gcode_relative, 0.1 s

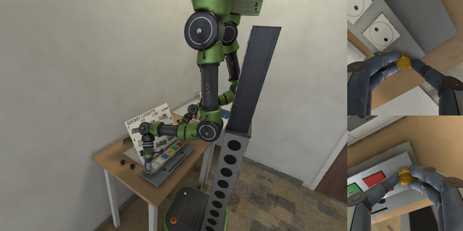R 220 -100 868, -3 -3 -100, -49 -87 4, 17, tips 0 -18 145, 12 16 146, -12 15 147. L 290 269 868, 2 -2 -100, -57 82 -3, 19, tips 0 18 145, 12 -17 147, -12 -18 147. Base. Camera -80 851 1568, 34 -82 -46, -91 -41 6

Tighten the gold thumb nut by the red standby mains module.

T1 G91 G1 X-0.1 Y0.7 Z-0.2 A0.1 B-0.1 C9.3 S20.6
T1 M100 (thumb) 0.0 -1.5 0.2
T1 M100 (index) 0.0 1.9 0.0
T1 M100 (middle) 0.0 1.7 0.0
T2 G91 G1 X0.0 Y0.0 Z0.0 A-0.2 B0.0 C-1.2 S3.3
T2 M100 (thumb) 0.0 -4.4 -2.6
T2 M100 (index) 0.0 1.9 -2.0
T2 M100 (middle) 0.0 2.2 -1.9
